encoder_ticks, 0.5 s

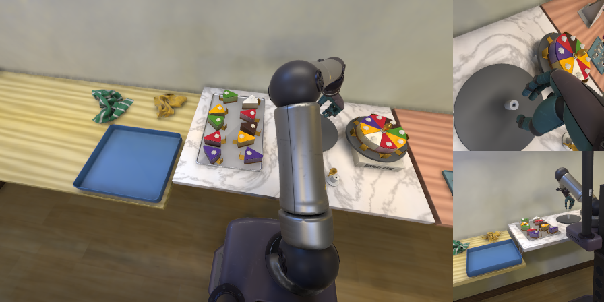R joints -15 55 -45 73 16 51 55, 647 -153 127, -6 20 -98, 26 -94 -21, 34, tips 15 22 124, 24 72 126, 6 71 125, -10 40 66, -21 39 59. Torso joints 728. Base. Camera 12 164 740, 53 8 -85, 15 -99 0
1873,2668,1539,2874,2234,2630,2668,34,15,22,124,24,72,126,6,71,125,-10,40,66,-21,39,59,728,0,0,2048

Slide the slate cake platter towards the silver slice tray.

1877,2700,1547,2874,2244,2607,2686,34,15,22,124,24,71,125,6,71,125,-10,40,66,-21,39,60,728,0,0,2048
